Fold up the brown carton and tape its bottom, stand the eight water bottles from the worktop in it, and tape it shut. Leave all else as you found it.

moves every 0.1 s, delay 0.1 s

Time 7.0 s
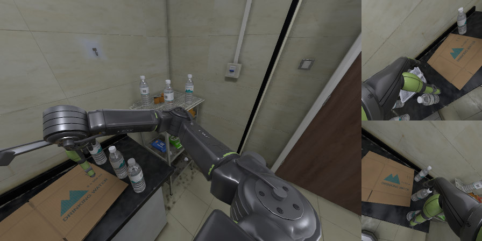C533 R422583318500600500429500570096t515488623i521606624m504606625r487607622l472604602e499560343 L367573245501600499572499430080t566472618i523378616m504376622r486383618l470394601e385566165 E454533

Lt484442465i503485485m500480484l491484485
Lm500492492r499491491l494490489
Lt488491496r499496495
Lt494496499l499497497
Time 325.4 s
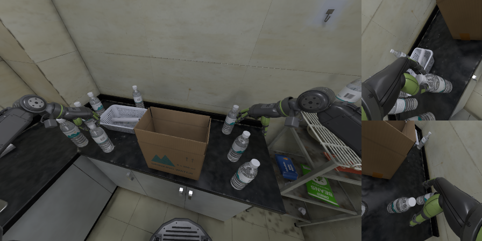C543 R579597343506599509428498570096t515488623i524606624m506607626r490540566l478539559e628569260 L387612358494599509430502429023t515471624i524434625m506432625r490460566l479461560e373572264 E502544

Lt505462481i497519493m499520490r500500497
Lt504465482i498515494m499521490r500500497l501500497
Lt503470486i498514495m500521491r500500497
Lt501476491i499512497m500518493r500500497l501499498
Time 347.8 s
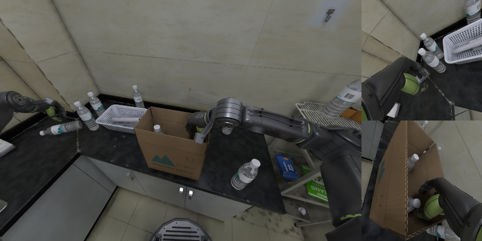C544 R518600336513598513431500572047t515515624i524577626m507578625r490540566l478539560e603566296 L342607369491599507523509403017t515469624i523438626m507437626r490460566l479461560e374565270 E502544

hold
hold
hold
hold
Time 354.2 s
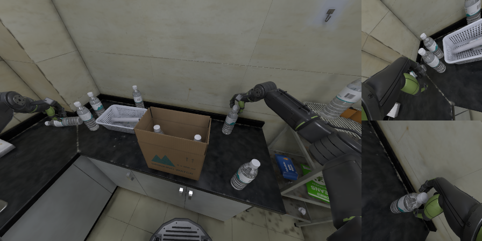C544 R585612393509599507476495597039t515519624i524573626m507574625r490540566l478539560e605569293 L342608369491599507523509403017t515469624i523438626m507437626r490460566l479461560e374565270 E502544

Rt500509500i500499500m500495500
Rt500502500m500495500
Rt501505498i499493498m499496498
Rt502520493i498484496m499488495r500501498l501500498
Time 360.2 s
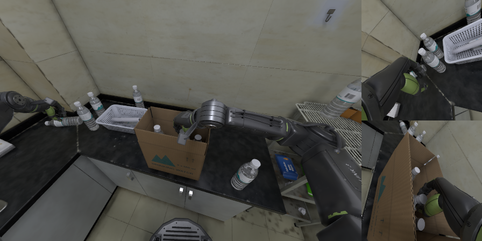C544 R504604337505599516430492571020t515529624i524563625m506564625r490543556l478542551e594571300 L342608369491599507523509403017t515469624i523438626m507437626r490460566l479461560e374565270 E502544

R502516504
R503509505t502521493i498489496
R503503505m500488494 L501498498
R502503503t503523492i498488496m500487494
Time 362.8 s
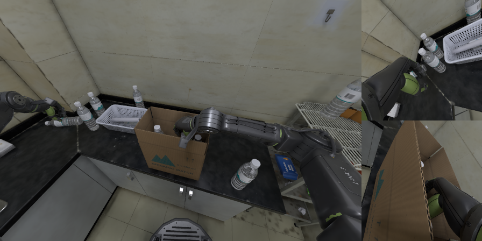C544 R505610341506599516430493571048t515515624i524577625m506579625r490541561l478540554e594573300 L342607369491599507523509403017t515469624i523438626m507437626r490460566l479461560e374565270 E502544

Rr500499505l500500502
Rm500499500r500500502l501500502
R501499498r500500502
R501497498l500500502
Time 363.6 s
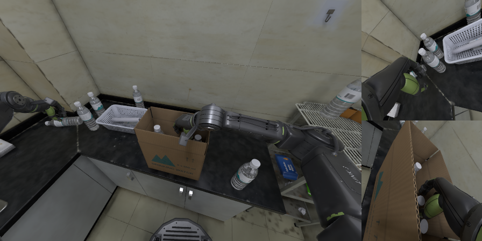C544 R505604340505599516430493571047t515516625i524578625m506578625r490540566l479540559e593570301 L342607369491599507523509403017t515469624i523438626m507437626r490460566l479461560e374565270 E502544

R499461497
R499457496
R499455496
R499458496e493475506
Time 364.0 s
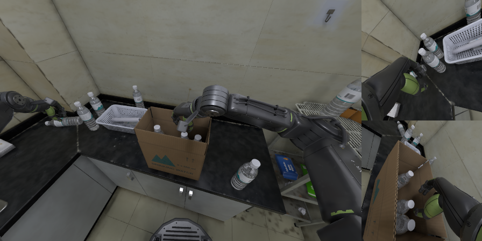C544 R504586339505599516430493571047t515516625i524578625m506578625r490540566l479540559e591561304 L342607369491599507523509403017t515469624i523438626m507437626r490460566l479461560e374565270 E502544

R499468497e495478504
R500479498
R501489499
hold
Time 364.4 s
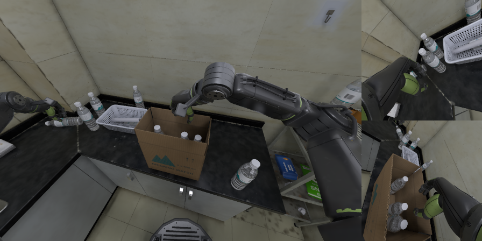C544 R504577339505599516430493571047t515516625i524578625m506578625r490540566l479540559e590554305 L342608369491599507523509403017t515469624i523438626m507437626r490460566l479461560e375566270 E502544

hold
R501499498
R502498499 Lt500506501i500493500m500494500
R508496503 L504497497500503500500t500515501i500485500m500485500
R516493509499501501500 L508495494500508501500t500514500
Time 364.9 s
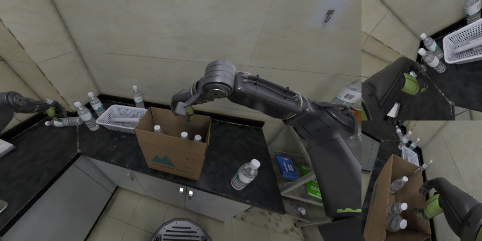C544 R505576339505599516430493571047t515516625i524578625m506578625r490540566l479540559e591554304 L343608369491599507521509403030t515475625i524430626m507430626r490460566l479461560e374565270 E502544

R529490517497502501500 L514493491500513501500i500492500
R540488523495503502500 L518492489500518501500
R548489525494503502500 L522491488500521502500
R550493525494503502500 L522491487500522502500
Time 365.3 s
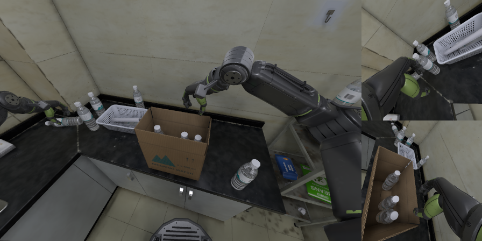C544 R520572348504600509433496574047t515516625i524578625m506578625r490540566l479540559e599554299 L349605365491599509496509400047t515484624i524423626m507422626r490460566l479461560e372564265 E502544

R553497523494503502500 L522491487500523501500
R555500520495502502500 L521491487500523501500
R556504516496502503500 L521492487500523502500
R557507512496502503500 L521491487499523502500
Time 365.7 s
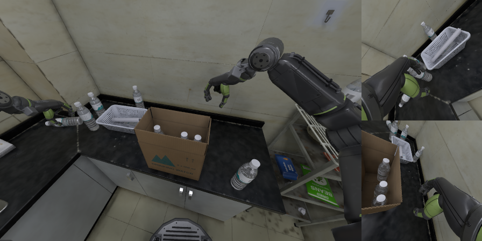C544 R543572357500600501435499576047t515516625i524578625m506578625r490540566l479540559e609556292 L358602360492599512462508408047t515484624i524423626m507422626r490460566l479461560e371563261 E502544

R557509509496502503500 L521491488499522501500
R557511506497502503500e518504481 L521492488500523501500
R557513502498502503500e519505478 L521492488500523502500
R558514499499501503500e517506479 L520492488500521502500
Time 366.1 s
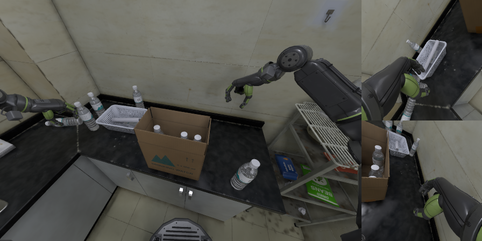C544 R567577360495600496437500578047t515516625i524578625m506578625r490540566l479540559e617559283 L367598356494599514433507426047t515484624i524423626m507422626r490460566l479461560e371563262 E502544

R558515496499501503500e515506480 L517493490500517501500
R556515494499501503500e514505478 L512494492499513501500
R555517491500501503500 L507497495499507501500
R554517489501501502500 L503499498500502500500
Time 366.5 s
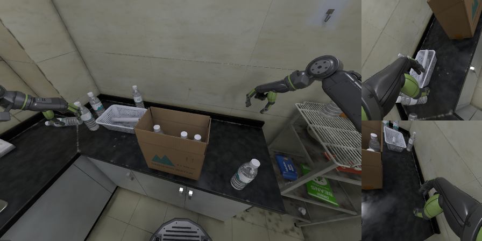C543 R591584357490599495438498579047t515516625i524578625m506578625r490540566l479540559e623561273 L372596353495599514420505440047t515484624i524423626m507422626r490460566l479461560e371563263 E502544

R554518486502502502500
R552518484502502502500
R550518482503501502500
R545518483503501501500
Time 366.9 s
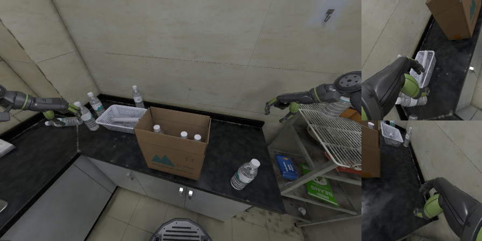C543 R613592351487599499440493580047t515516625i524578625m506578625r490540566l479540559e628563263 L372596353496599515420505440047t515484624i524423626m507422626r490460566l479461560e371563264 E502544

R535514486502501501500
R522509491
R510504495501500500500 L500499499
hold
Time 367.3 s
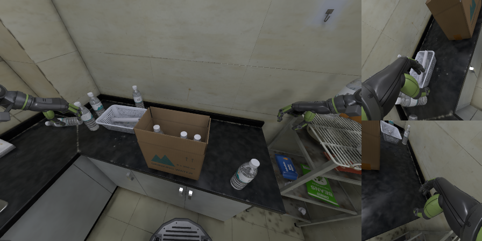C543 R624597347486599501441491580047t515516625i524578625m506578625r490540566l479540559e629564258 L372596353496599514420505440047t515484624i524423626m507422626r490460566l479461560e371563264 E502544

hold
hold
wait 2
R499499500 L500499499
hold
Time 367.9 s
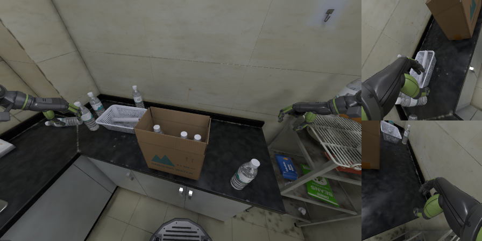C543 R624597347486599501441491580047t515516625i524578625m506578625r490540566l479540559e629564258 L372596353496599514420505440047t515484624i524423626m507422626r490460566l479461560e371563264 E502544

hold
L500499499
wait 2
B500502499
B499508495
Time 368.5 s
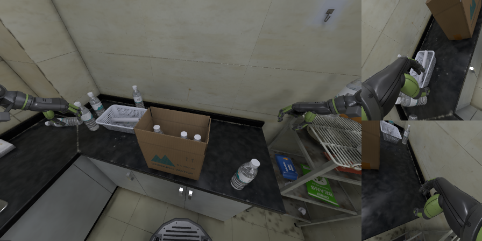C543 R624597347486599501441491580047t515516625i524578625m506578625r490540566l479540559e629564258 L372596353496599514420505440047t515484624i524423626m507422626r490460566l479461560e370563264 E502544

B499518489
B499527483
B499536478
B498544474
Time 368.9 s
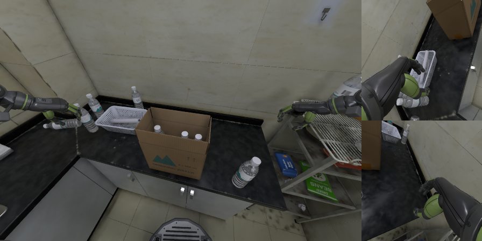C543 R623597347486599501441491580047t515516625i524578625m506578625r490540566l479540559e626564257 L371596353495599515420505440047t515484624i524423626m507422626r490460566l479461560e367563265 E502544

B498551470
B498555466
B498558464
B498561462
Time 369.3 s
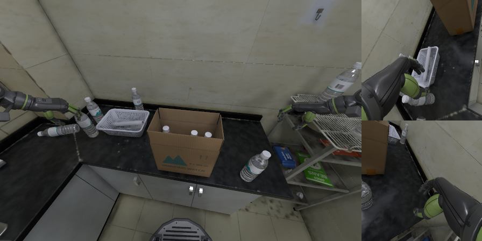C543 R624596347486599501441491580047t515516625i524578625m506578625r490540566l479540559e626564257 L372596353496599514420505440047t515484624i524423626m507422626r490460566l479461560e368563266 E502544

B498563462
B498562462
B499560463
B499557465
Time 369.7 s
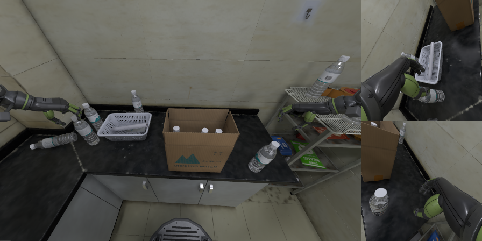C543 R624596347486599501441491580047t515516625i524578625m506578625r490540566l479540559e627564257 L372597353496599514420505440047t515484624i524423626m507422626r490460566l479461560e369563266 E502544

B498553467
B498547471
B498539476
B499532480
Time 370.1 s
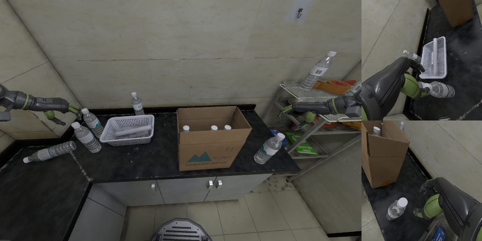C543 R624596347487599501441491580047t515516625i524578625m506578625r490540566l479540559e629564257 L372597353496599514420505440047t515484624i524423626m507422626r490460566l479461560e370563265 E502544

L503498499 B499524485
B499515491
hold
hold
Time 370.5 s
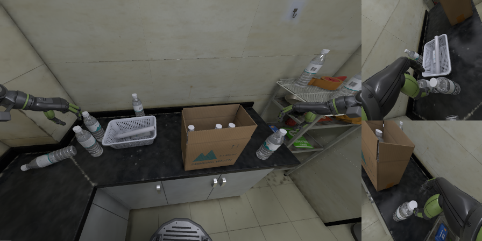C543 R625596347487599501441491580047t515516625i524578625m506578625r490540566l479540559e631564258 L373597353496599514420505440047t515484624i524423626m507422626r490460566l479461560e372563264 E502544

hold
hold
hold
hold
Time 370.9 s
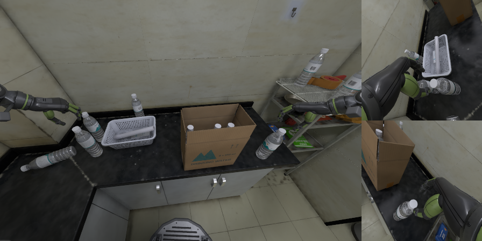C543 R624597347486599501441491580047t515516625i524578625m506578625r490540566l479540559e629564258 L372596353496599514420505440047t515484624i524423626m507422626r490460566l479461560e370563264 E502544

E491498
E470493
E450489
E445488
